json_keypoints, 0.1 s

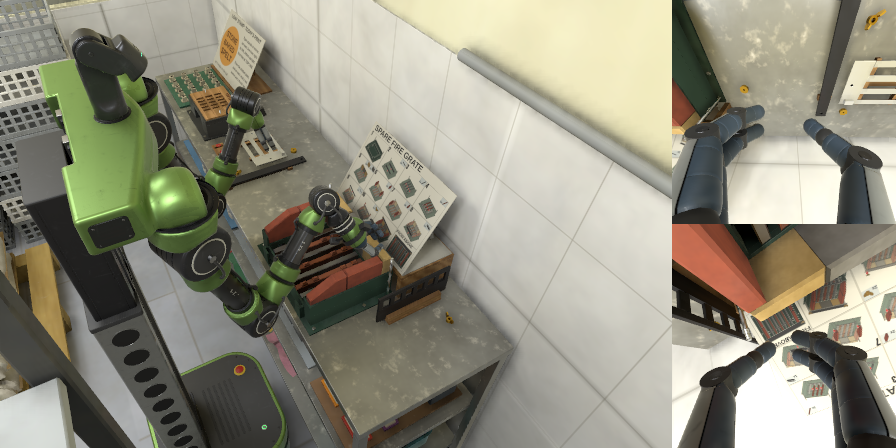R 591 -139 222, 73 3 -68, 26 91 32, 17, tips 0 -17 145, 12 17 147, -12 16 146. L 484 431 246, 29 -3 -96, 10 99 0, 43, tips 0 30 145, 12 -29 146, -12 -29 146. Base. Camera 24 -911 1247, 34 62 -71, 88 -48 1
{"right": {"points": [503.1, -143.5, 303.9, 586.1, -156.2, 216.3, 595.7, -122.8, 228.2], "thumb": [0.0, -17.5, 145.3], "index": [11.5, 16.6, 146.5], "middle": [-11.5, 16.2, 146.4]}, "left": {"points": [448.7, 434.6, 360.9, 486.9, 461.9, 246.1, 480.6, 399.5, 246.3], "thumb": [0.0, 30.5, 145.5], "index": [11.5, -29.3, 146.4], "middle": [-11.5, -29.3, 146.3]}, "base": [0.0, 0.0, 0.000]}

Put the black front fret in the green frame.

{"right": {"points": [541.4, -171.7, 318.8, 607.8, -192.5, 219.2, 614.7, -156.3, 223.2], "thumb": [0.0, -17.9, 144.9], "index": [11.5, 16.9, 146.4], "middle": [-11.5, 16.5, 146.5]}, "left": {"points": [449.0, 434.6, 360.9, 487.1, 461.8, 246.0, 480.7, 399.3, 246.3], "thumb": [0.0, 29.9, 145.4], "index": [11.5, -28.6, 146.3], "middle": [-11.5, -29.2, 146.2]}}
